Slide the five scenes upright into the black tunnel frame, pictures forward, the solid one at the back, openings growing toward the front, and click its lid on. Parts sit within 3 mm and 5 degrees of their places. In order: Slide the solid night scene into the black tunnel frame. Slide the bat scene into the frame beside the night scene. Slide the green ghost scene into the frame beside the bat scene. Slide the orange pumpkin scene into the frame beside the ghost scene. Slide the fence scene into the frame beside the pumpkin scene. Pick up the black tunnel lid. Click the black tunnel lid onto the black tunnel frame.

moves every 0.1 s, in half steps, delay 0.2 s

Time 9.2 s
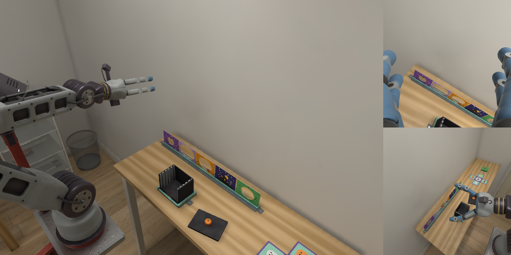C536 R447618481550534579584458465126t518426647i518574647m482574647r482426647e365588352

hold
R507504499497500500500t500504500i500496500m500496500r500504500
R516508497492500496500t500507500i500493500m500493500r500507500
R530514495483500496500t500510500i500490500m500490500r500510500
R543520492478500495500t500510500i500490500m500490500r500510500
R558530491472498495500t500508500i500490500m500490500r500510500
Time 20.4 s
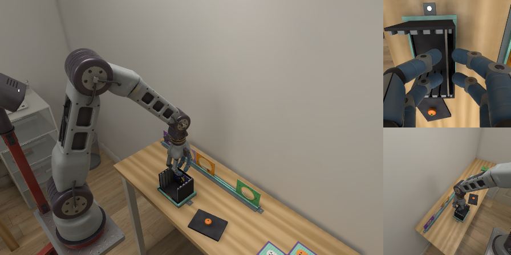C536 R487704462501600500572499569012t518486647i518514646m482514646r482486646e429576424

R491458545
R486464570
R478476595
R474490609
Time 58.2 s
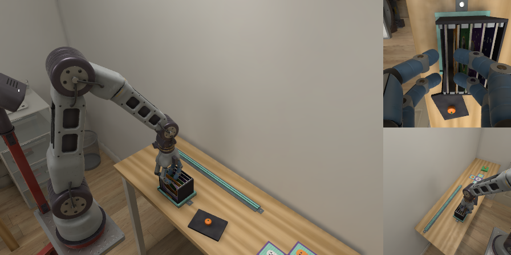C536 R477703450501600500572499569021t518481646i518518646m482518646r482482646e419572416

R522472473523554483500t500496500m500505500
R527480470524562485500
R528488465524566488500
R531498466523568491500
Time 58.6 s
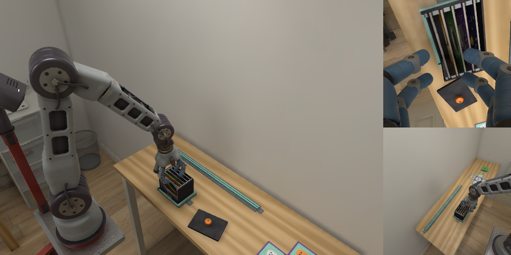C536 R480697446512599510587484546043t518470646i518529646m482529646r482471647e411570410

R531504466522568492500
R531506466522568492500
R531510466523568493500
R531512466523566493500
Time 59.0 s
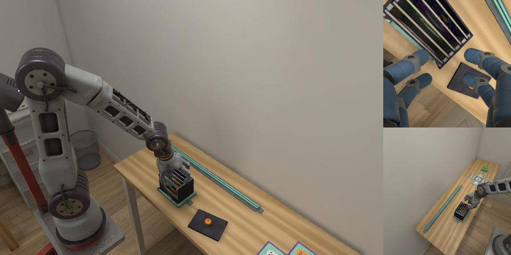C536 R487696439526595518596474497044t518470647i518530646m482530647r482470647e407569407

R531514466520566493500
R531514466520566493500
R531514469522564492500
R530514467522564492500
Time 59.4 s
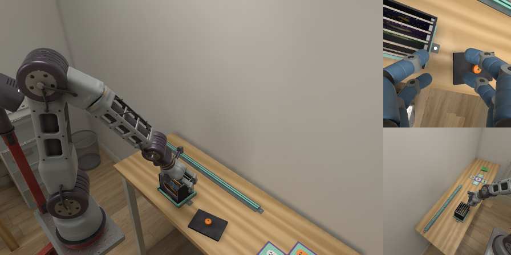C536 R495698431541590516579475444044t518470647i518530646m482530647r482470647e410570407

R530516467519562492500
R533518467519560492500
R531520469516558491500
R531524471516554491500
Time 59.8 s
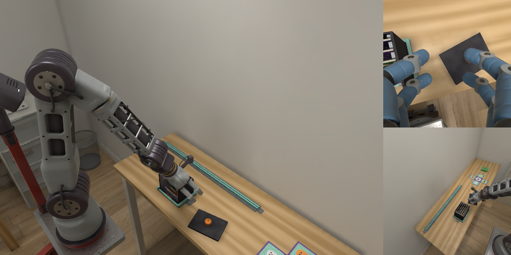C536 R501700425550586510549482415044t518470647i518530646m482530647r482470647e414570407

R528526474515552493500
R529530475514550491500
R526534478512548492500
R523538483510544494500
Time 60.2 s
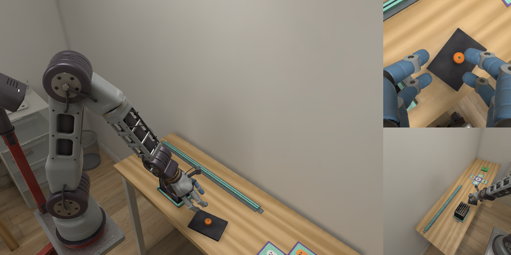C536 R507705419557583499511492401044t518470647i518530646m482530647r482470647e423572409

R518538487508540494500
R515538493505528496500
R509534495502518499500
R506526498500508503500
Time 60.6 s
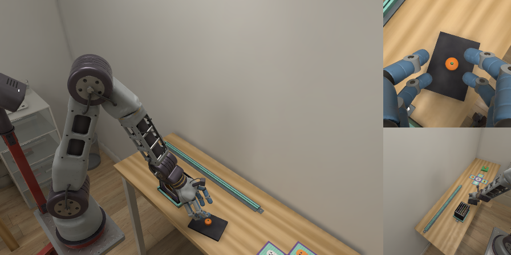C536 R512712415558580487479500402044t518470647i518530646m482530647r482470647e436577413

R504518499
hold
hold
R500500500
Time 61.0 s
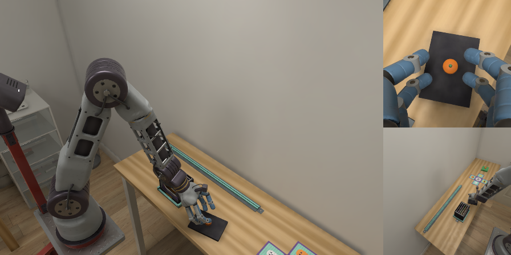C536 R513718414557581483471500404044t518470647i518530646m482530647r482470647e443580415

hold
R502502499
R508510494
R514518488
R517524489
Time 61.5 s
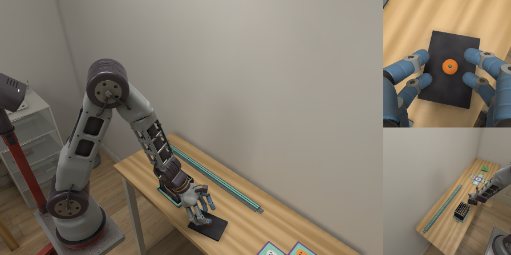C536 R514719414557581483471500404044t518470647i518530646m482530647r482470647e443580416

R518524493t500502500i500499500m500498500r500502500
R515518496t500501500m500499500r500501500
R510512497t500505499i500494499m500493499r500506499
Rt500502500i500499500m500499500r500501500
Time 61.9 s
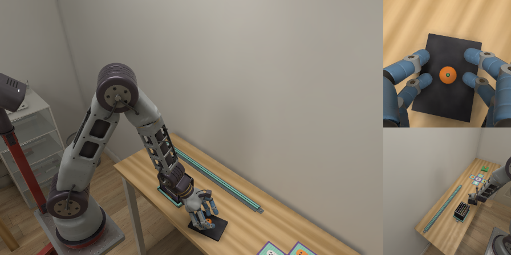C536 R517724412556581483471500404043t518471647i518530646m482529647r482471647e449583415

Rt500501500m500499500r500501500
Rt500505499i500494499m500493499r500507499
Rt500508498i500489497m500488497r500511497
Rt500511497i500484496m500484496r500515496
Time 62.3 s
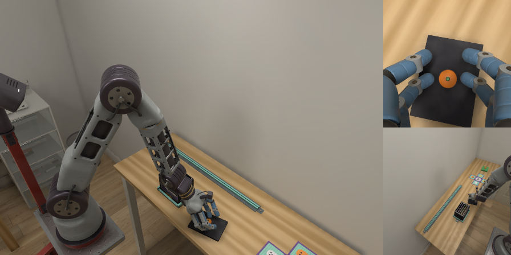C536 R518724412557581483471500404038t518473647i518527646m482526646r482473646e451585415

Rt500510497i500486496m500486496r500514496
Rt500508498i500490497m500487496r500514496
Ri500494499
Ri500498500
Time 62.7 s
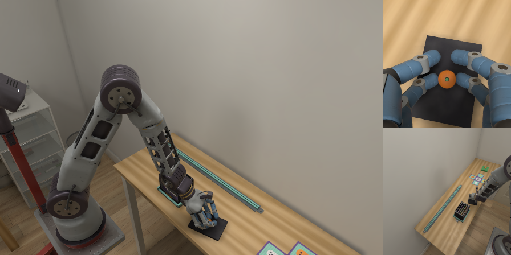C536 R518724412557581483471500404009t518486643i518511642m482518645r482480645e452585415

hold
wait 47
R500488500
R498472501
R497450503
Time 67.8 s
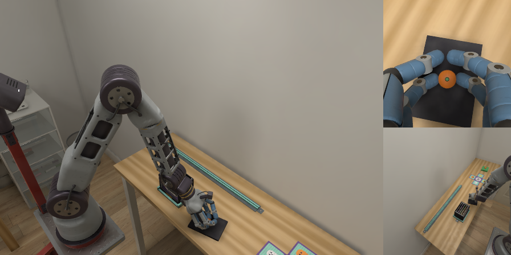C536 R518724412556581483471500404003t518489643i518508642m482519645r482481645e451585415

R497436505500502500500
R495420510500504500500
R492414515498508501500
R482416525498510501500
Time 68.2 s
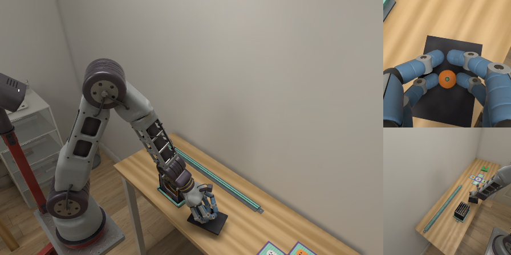C536 R517714412556581483470500404003t518489643i518508642m482519645r482481645e442579414

R473424539500514503500
R457442555500516503500
R446466569500516503500
R439484580500516503500
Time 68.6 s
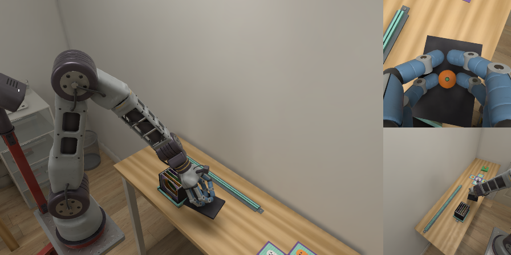C536 R513697418554581478463500407003t518489643i518508642m482519645r482481645e424573412

R438492584500518503500
R436496585500518503500
R435500584500518503500
R441508576498514501500
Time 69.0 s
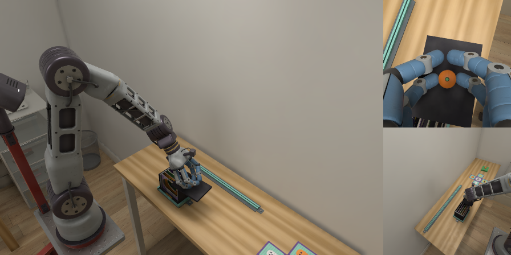C536 R500693435550582472452499412003t518489643i518508642m482519645r482481645e417571416

R452518567498510501500
R463524549
R474522535501504502500
R486516520
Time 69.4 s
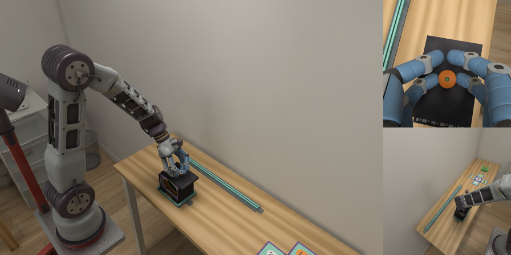C536 R489695450547582467445498417003t518489643i518508642m482519645r482481645e416573423

hold
R498502501
hold
hold
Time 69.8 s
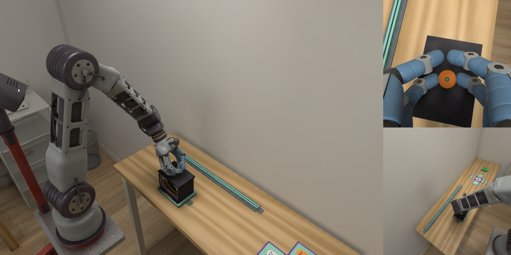C536 R486698453546582466444498417003t518489643i518508642m482519645r482481645e418574428

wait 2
R500502497
R503504495500498500500
R502506496
R500506497
R500506500
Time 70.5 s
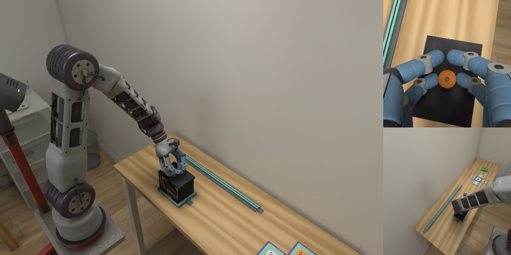C536 R486698453546582467444498417003t518489643i518508642m482519645r482481645e418574428

R500506500
R496504501
R490500501
hold
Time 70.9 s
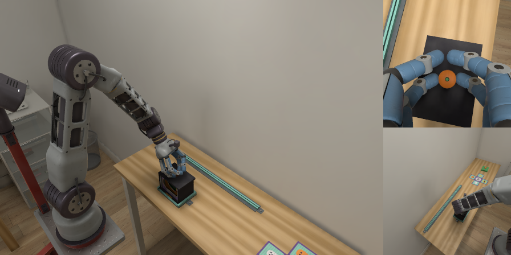C536 R486700452546582467444498417003t518489643i518508642m482519645r482481645e418574428

R497500500
R499504498500500497500
R499504498
R500504500500500497500
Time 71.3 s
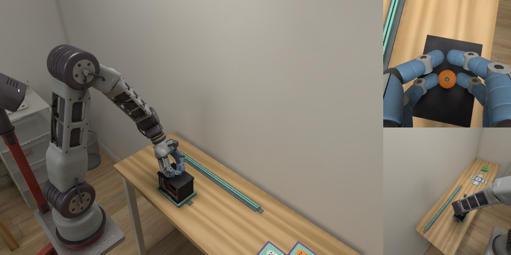C536 R485700453546582467444498417003t518489643i518508642m482519645r482481645e418574428

R503504500502500496500
hold
R500500500
hold
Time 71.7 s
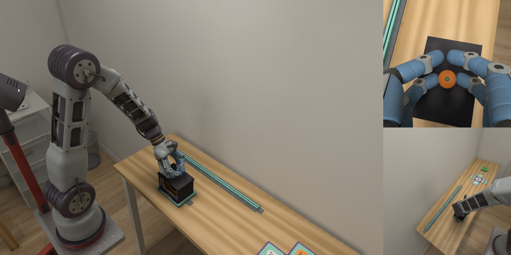C536 R485701452549581468444500417003t518489643i518508642m482519645r482481645e418574429

hold
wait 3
R498500501499502498500
R497500503497502497500
hold
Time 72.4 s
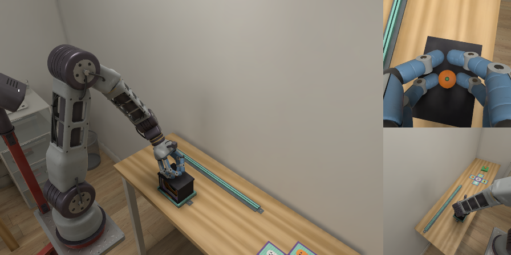C536 R485700452549581468444500417003t518489643i518508642m482519645r482481645e418574429

R500500500499500498500
R502502499
hold
hold
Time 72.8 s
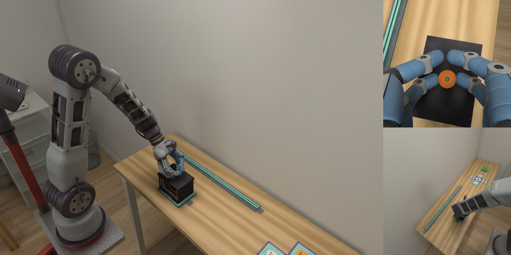C536 R485700453550580466444500417003t518489643i518508642m482519645r482481645e418574430

hold
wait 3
R500504500
R500508500
R500512500
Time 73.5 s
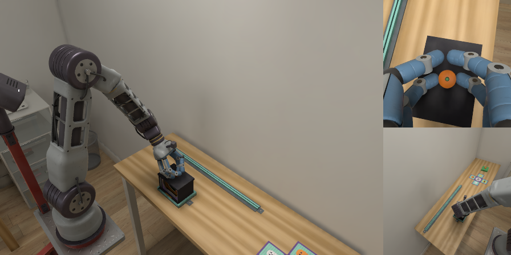C536 R485701453550580466444500417003t518489643i518508642m482519645r482481645e418575430

R500512500
R500514500
R502514499
hold
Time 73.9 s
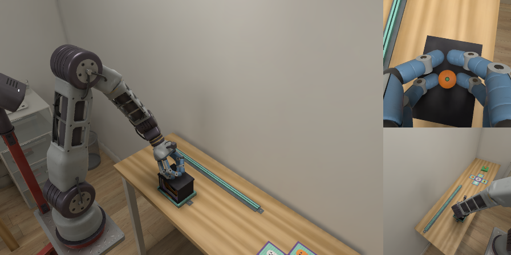C536 R485702453550580466444500417003t518489643i518508642m482519645r482481645e419575431

R500514500
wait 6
R500508500t500497501i500503501m500490498r500509498
R500502500t500498501i500501501m500488497r500510497
Rt500496502i500505502m500493499r500506499
R500502500t500491503i500511504m500501501r500499501
Rt500488503i500515504m500506502r500493502
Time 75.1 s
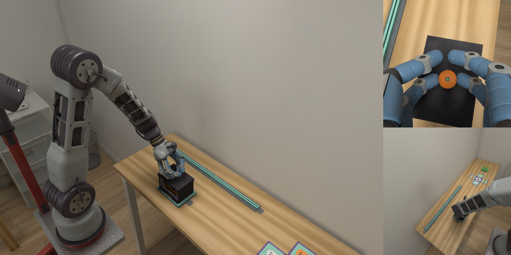C536 R485702453550580466444500417006t518487643i518509642m482519645r482481645e419575431

Rt500490502i500513503m500507502r500493502
Rm500507501r500493501
Rm500508501r500493501
Rm500508502r500492502
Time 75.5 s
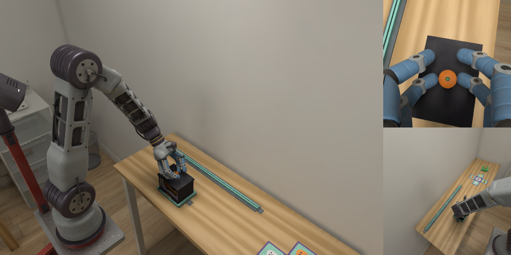C536 R485702453550580466444500417031t518476647i518523646m482521646r482479646e419575431

R500500500t500499500i500501500m500508502r500492502
R497488503t500496500i500505500m500512502r500488502
R490470506t500492500i500508500m500516501r500485501
R483442511t500490500i500510500m500511499r500490499
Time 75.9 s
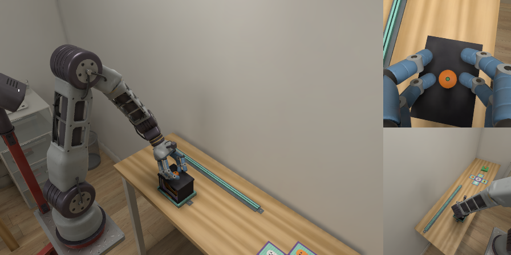C536 R485701453550580466444500417036t518474647i518526647m482525646r482474647e419575431

R480420514t500489500i500511500m500507499r500493499
R480408514t500491500i500510500m500505499r500495499
R482410513t500494500m500503500
R486428509
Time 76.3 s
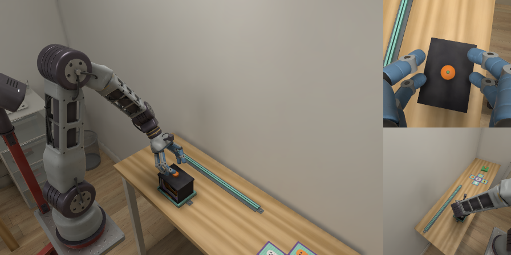C536 R482691455550580466444500417057t518463647i518536647m482540647r482460647e412572424

R492450506
R497476503
hold
R500500500
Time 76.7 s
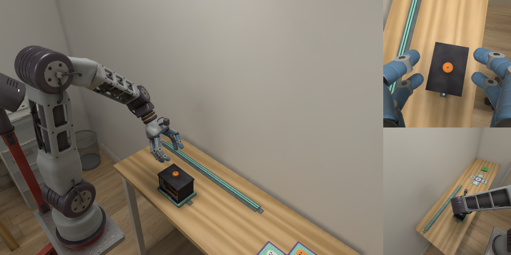C536 R479676457550580466444500417069t518457647i518542647m482543647r482457647e405570415

hold
hold
hold
hold
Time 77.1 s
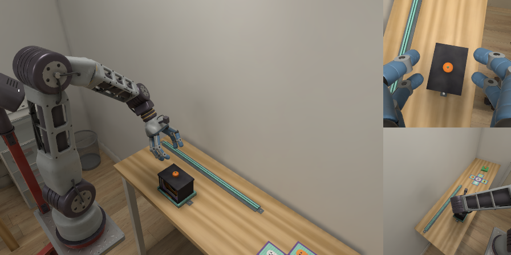C536 R479674457550580466444500417069t518457647i518542647m482543647r482457647e404570414

hold
hold
hold
hold
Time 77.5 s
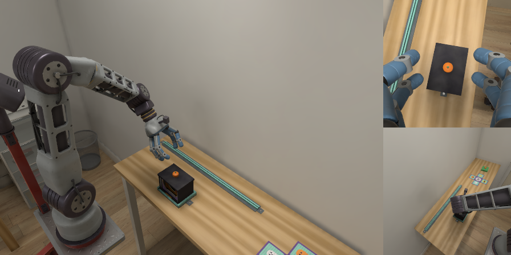C536 R479674457550580466444500417069t518457647i518542647m482543647r482457647e404570414

done
